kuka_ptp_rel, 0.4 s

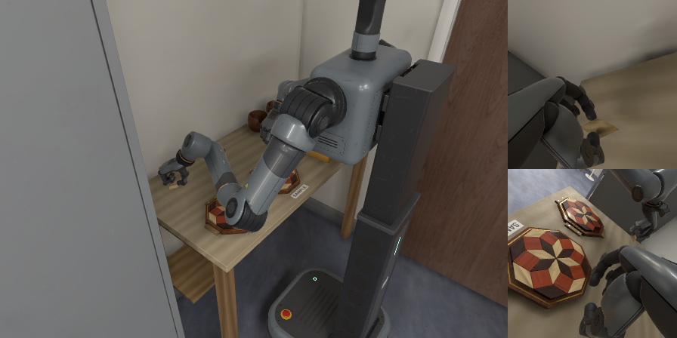R joints 24 65 -51 127 77 -51 -32, 408 -109 93, 0 1 -100, 8 100 1, 13, tips 17 26 108, 26 67 109, 6 44 75, -13 40 67. L joints 7 34 -29 102 -2 -75 69, 557 285 55, 1 1 -100, -85 -52 -2, 9, tips 17 -28 108, 25 -61 109, 6 -45 64, -13 -42 57. Torso joints 752. Base. Camera -315 878 868, 52 -62 -59, -77 -64 -1

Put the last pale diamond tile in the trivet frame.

R: PTP_REL {A1 0.02, A2 -0.09, A3 -0.05, A4 -0.14, A5 0.01, A6 0.01, A7 -0.08}
R: GRIP(12.8)
L: PTP_REL {A1 -12.67, A2 5.08, A3 -4.15, A4 15.41, A5 -3.82, A6 3.98, A7 -3.82}
L: GRIP(0.0)
